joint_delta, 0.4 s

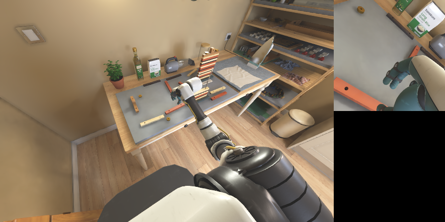R joints 19 29 102 29 -80 2, 524 -368 111, 0 -1 -100, 100 7 0, 35, tips 15 22 124, 24 71 125, 7 72 125, -10 41 66, -21 39 60. Torso joints 340. Base. Head -29 49. Camera 79 -42 666, 55 -31 -78, -48 -88 2

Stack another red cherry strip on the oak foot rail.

R476457483465535478501t500499500i500499500l500500500 B500500500
